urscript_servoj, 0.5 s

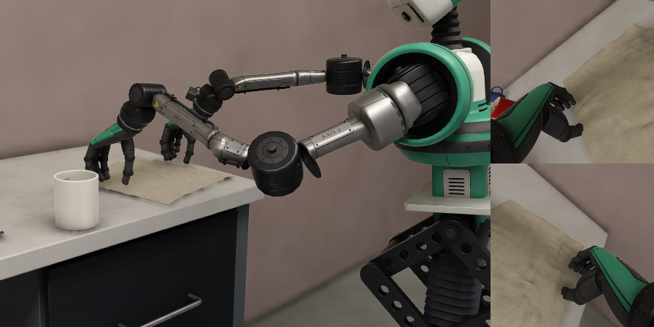R joints 95 -6 -94 46 -119 60 -117, 668 112 33, 0 11 -99, 100 -1 0, 42, tips 15 18 124, 21 76 126, 4 75 125, -12 76 122, -27 78 109. L joints 58 40 -27 73 44 -73 9, 665 356 34, 0 0 -100, -100 0 0, 42, tips 15 -18 124, 21 -75 125, 4 -75 125, -12 -76 122, -27 -78 109. Torso joints 231. Camera -249 1411 420, 47 -85 -24, -87 -49 4
servoj([1.6567, -0.1007, -1.6319, 0.7984, -2.0735, 1.0456, -2.0406]) # right
rq_move(143) # right
set_thumb([0.015, 0.018, 0.124]) # right
set_index([0.021, 0.076, 0.126]) # right
set_middle([0.004, 0.075, 0.125]) # right
set_ring([-0.012, 0.076, 0.122]) # right
set_little([-0.027, 0.078, 0.109]) # right
servoj([1.0155, 0.6982, -0.4765, 1.2784, 0.7605, -1.2747, 0.1586]) # left
rq_move(143) # left
set_thumb([0.015, -0.018, 0.124]) # left
set_index([0.021, -0.075, 0.125]) # left
set_middle([0.004, -0.075, 0.125]) # left
set_ring([-0.012, -0.076, 0.122]) # left
set_little([-0.027, -0.078, 0.109]) # left
set_torso([0.231])

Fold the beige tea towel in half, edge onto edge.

servoj([1.6189, -0.1340, -1.6514, 0.7476, -2.0890, 1.0019, -2.0379]) # right
rq_move(142) # right
set_thumb([0.015, 0.019, 0.124]) # right
servoj([0.9723, 0.6826, -0.4902, 1.2996, 0.7303, -1.2465, 0.1973]) # left
set_middle([0.004, -0.076, 0.125]) # left
set_little([-0.027, -0.077, 0.109]) # left
